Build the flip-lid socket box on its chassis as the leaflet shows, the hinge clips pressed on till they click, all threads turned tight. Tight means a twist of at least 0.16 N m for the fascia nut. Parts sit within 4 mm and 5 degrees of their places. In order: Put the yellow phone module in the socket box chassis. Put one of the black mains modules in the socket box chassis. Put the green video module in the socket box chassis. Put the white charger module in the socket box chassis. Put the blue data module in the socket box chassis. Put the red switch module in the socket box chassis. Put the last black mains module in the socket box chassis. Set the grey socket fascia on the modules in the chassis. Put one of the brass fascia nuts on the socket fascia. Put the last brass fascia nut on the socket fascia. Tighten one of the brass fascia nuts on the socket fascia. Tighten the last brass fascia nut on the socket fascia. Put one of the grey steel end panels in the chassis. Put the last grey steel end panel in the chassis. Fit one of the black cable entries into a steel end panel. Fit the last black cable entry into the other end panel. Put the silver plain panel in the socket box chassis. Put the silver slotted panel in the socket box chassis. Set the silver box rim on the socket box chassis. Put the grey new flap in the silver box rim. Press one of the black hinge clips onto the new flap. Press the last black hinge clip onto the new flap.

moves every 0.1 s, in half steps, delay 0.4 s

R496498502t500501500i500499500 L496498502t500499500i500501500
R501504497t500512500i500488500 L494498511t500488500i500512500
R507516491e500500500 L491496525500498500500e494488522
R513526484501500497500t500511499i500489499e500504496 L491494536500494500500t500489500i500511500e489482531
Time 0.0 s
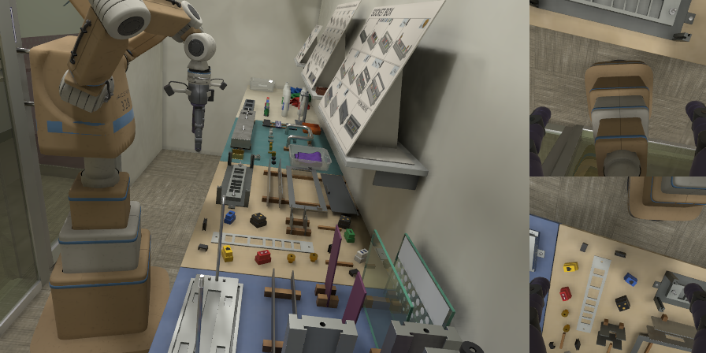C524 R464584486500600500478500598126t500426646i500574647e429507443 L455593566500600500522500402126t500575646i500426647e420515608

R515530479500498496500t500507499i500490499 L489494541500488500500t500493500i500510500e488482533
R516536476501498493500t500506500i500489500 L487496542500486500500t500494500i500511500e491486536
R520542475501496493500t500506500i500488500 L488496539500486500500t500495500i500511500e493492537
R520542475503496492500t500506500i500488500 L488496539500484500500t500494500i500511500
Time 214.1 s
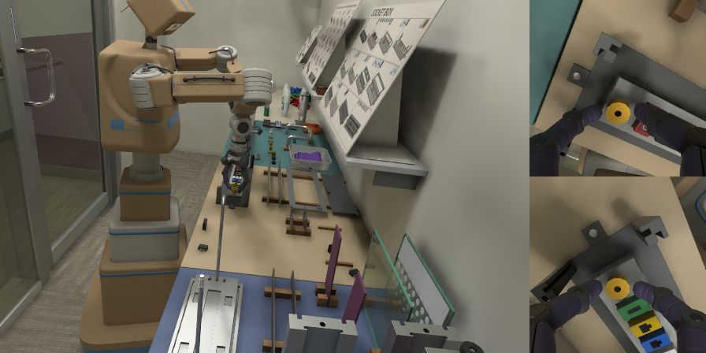C524 R492647541500600500413500549029t500477646i500523646e500548497 L495647612500600500554500416030t500524646i500477647e467549650

R498498501499392498500 L496498502500408500500e503506501
R498498501500392500500 L497498499500408500500e500498496
R497498499500394500500 L497498499500410500500
R498496501500392500500 L497496499500408500500e504504498
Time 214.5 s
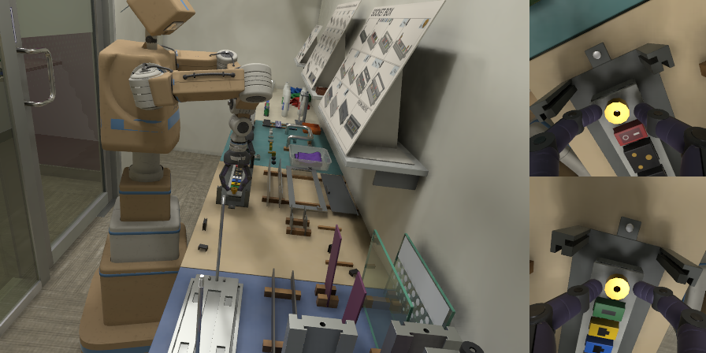C524 R492647541500600500404500473029t500477646i500523646e499545498 L495647612500600500594500467030t500524646i500477647e467553651

R498496501500392500500 L498498501500406500500e501500497
R498496501500392500500 L498498501500408500500
R497498499500394500500 L496498502500410500500e499498498
R497498499499396498500e500500504 L496496502500410500500
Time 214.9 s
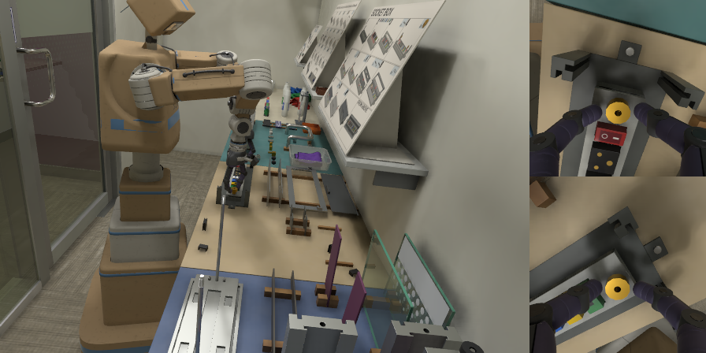C524 R492647541500600500450500413029t500477646i500523646e499543499 L495647612500600500595500532030t500524646i500477647e467554652

R498498501500394500500 L498496501500410500500e501498497
R498498501500392500500 L498498501500408500500e501502497
R498496501500392500500 L498498501500408500500e501500497
R497496499500390500500 L497498499500406500500e503502497
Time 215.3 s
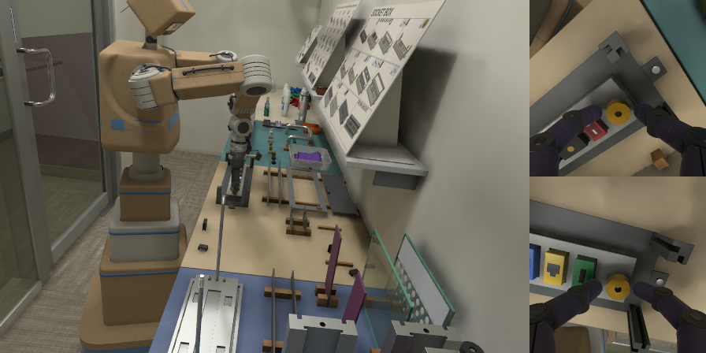C524 R492647541500600500525500403029t500477646i500523646e498541501 L495647612500600500554500584030t500524646i500477647e467554652

R498496501500394500500 L497496499500410500500
R498498501500400500500 L498496501500414500500e501498497
R498498501500438500500 L497498503500446500500
hold
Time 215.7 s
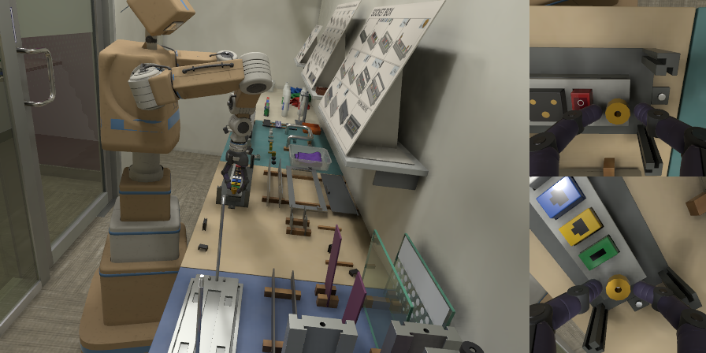C524 R492647541500600500586500449029t500477646i500523646e498539502 L495647612500600500491500600030t500524646i500477647e467554652

R498498501500496500500
Rt500505500i500495500 Lt500495501i500506500
Rt500502500i500497500 Lt500490501
Rt500509497i500486496 Li500506500
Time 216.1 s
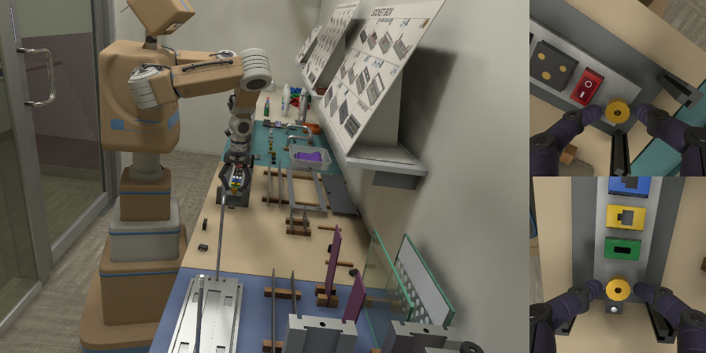C524 R492647541500600500600500504029t500477646i500523646e497537503 L495647612500600500445500583030t500524646i500477647e467554652

R497496499t500504500i500496500 Lt500494500i500501500
Rt500499500i500500501 Lt500492496i500514495
Rt500507498i500488496 Lt500484492i500526488
Rt500516493i500474488 Lt500480490i500532484
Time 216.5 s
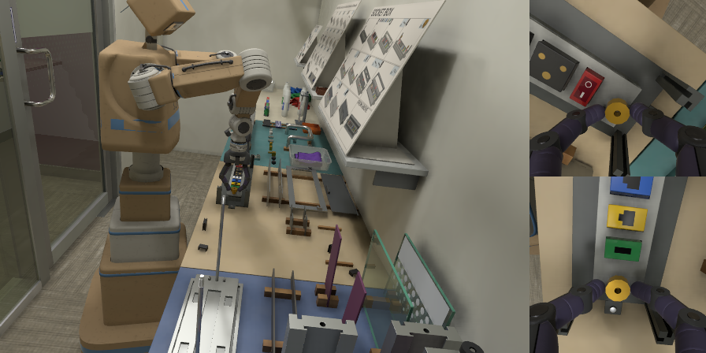C524 R492647541499600500600501504023t500480646i500520646e497537503 L495647612500600500445500583021t500518647i500481647e467554652

Rt500522490i500467482 Lt500479490i500531484
R497498499500508500500 L497496499500506500500t500478489i500533483
R497496499500544500500t500522490i500468483 L497496499500536500500
R497496499500582500500 L497496499500568500500e500484489
R497496497500604500500 L497496499500586500500t500478489i500532483
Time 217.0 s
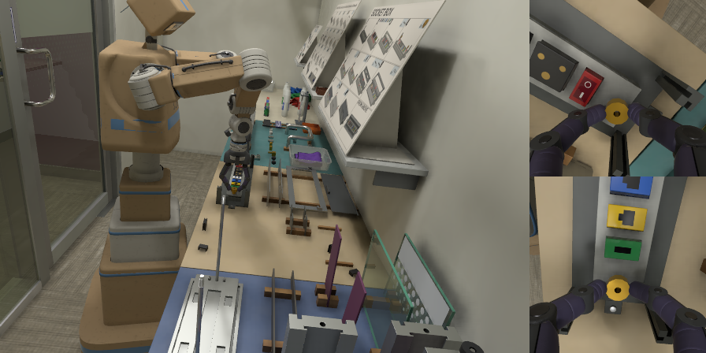C524 R492647541499600500600501504019t500482645i500517646e497537503 L495647612500600500445500583017t500517646i500483646e467554652

R497496497500606500500t500520491 L497496499499588498500
R497496499499608498500 L497496499499588498500
R497498499499610498500 L497496499500588500500e500480485
R496498500500608500500 L497496499500588500500
